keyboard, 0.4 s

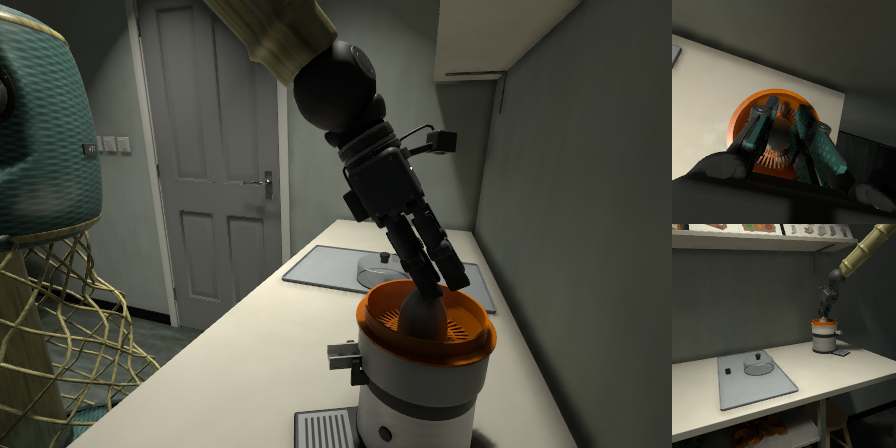R 119 140 312, 53 84 -13, -25 1 -97, 25. Base. Camera 1233, 1 26 96, 100 -2 0

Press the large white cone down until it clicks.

> d3 f21 x1
